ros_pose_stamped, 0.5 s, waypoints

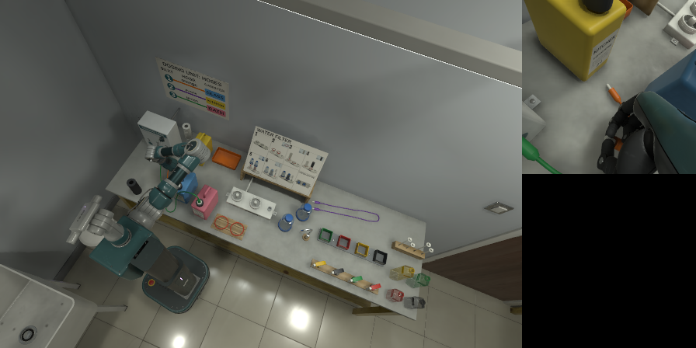R 281 -508 91, 40 -10 -91, -87 -34 -34, 0, tips 18 37 106, 19 53 107, 6 45 62, -10 43 56, -22 41 51. Base. Camera -491 28 1631, 15 -44 -88, -87 -48 9
pose: {position: {x: 0.2815, y: -0.5081, z: 0.0915}, orientation: {x: -0.795, y: 0.569, z: -0.197, w: 0.075}}
gripper: {position: 0.0000}
thumb: {thumb_x: 0.0180, thumb_y: 0.0366, thumb_z: 0.1060}
index: {index_x: 0.0195, index_y: 0.0532, index_z: 0.1070}
middle: {middle_x: 0.0064, middle_y: 0.0447, middle_z: 0.0624}
ring: {ring_x: -0.0100, ring_y: 0.0429, ring_z: 0.0559}
little: {little_x: -0.0218, little_y: 0.0414, little_z: 0.0507}
base: {forward: 0.0000, left: 0.0000, turn_left: 0.000}

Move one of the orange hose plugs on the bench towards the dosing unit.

pose: {position: {x: 0.3227, y: -0.4685, z: 0.1239}, orientation: {x: -0.737, y: 0.519, z: -0.325, w: 0.284}}
thumb: {thumb_x: 0.0195, thumb_y: 0.0463, thumb_z: 0.1015}
index: {index_x: 0.0208, index_y: 0.0447, index_z: 0.1015}
middle: {middle_x: 0.0063, middle_y: 0.0447, middle_z: 0.0624}
ring: {ring_x: -0.0102, ring_y: 0.0431, ring_z: 0.0558}
little: {little_x: -0.0214, little_y: 0.0414, little_z: 0.0507}
